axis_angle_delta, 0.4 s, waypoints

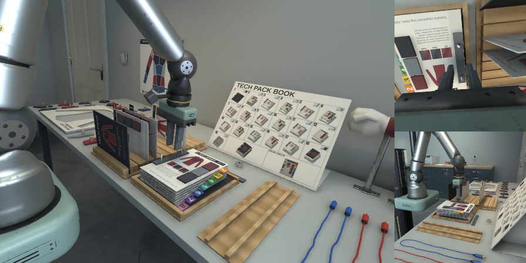R 412 -53 102, 0 8 -100, 0 100 8, 25. Camera 12 -493 349, 71 62 -33, 68 -73 8

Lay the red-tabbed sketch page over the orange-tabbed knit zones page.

position: -0.8 1.4 7.7; rotation: 0.10 -0.19 0.98 14.7; gripper: 2.2
